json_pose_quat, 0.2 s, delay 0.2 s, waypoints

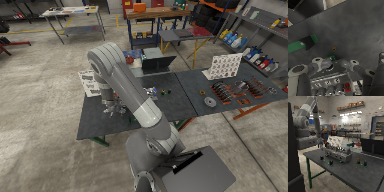R 485 164 114, 12 -7 -99, 61 79 2, 24, tips 0 -25 158, 30 124 157, 0 23 160, -30 125 157. Base. Head -26 55. Camera 5 125 959, 52 -25 -82, -44 -90 0
{"arm": {"position": [0.485, 0.164, 0.114], "rotation": [0.069, 0.325, 0.943, -0.013], "gripper": 0.024, "thumb": [0.000, -0.025, 0.158], "index": [0.030, 0.124, 0.157], "middle": [0.000, 0.023, 0.160], "ring": [-0.030, 0.125, 0.157]}, "base": [0.000, 0.000, 0.000], "head": [-0.459, 0.957]}

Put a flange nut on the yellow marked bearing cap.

{"arm": {"position": [0.488, 0.156, 0.032], "rotation": [0.088, 0.317, 0.944, -0.012], "index": [0.030, 0.124, 0.158]}, "head": [-0.441, 0.965]}
